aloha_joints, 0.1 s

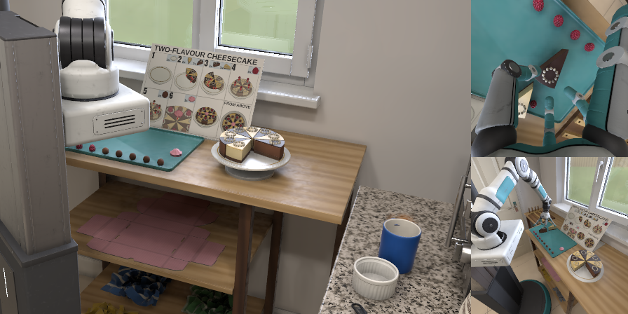R joints -63 52 88 9 50 -45, 280 508 85, -18 -10 -98, -22 97 -6, 56, tips 0 -36 146, 113 -36 129, 21 29 146, -21 29 147, -110 -36 131. Torso joints 849. Base. Camera -438 -1146 727, 58 71 -41, 79 -61 6
[-1.106, 0.915, 1.532, 0.159, 0.871, -0.792, 0.35, 0.000, -0.036, 0.146, 0.113, -0.036, 0.129, 0.021, 0.029, 0.146, -0.021, 0.029, 0.147, -0.110, -0.036, 0.131, 0.849, 0.000, 0.000, 0.000]

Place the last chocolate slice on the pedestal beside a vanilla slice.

[-1.106, 0.962, 1.512, 0.157, 0.845, -0.793, 0.35, 0.000, -0.036, 0.146, 0.113, -0.036, 0.130, 0.021, 0.029, 0.147, -0.021, 0.028, 0.146, -0.114, -0.037, 0.128, 0.849, 0.000, 0.000, 0.000]
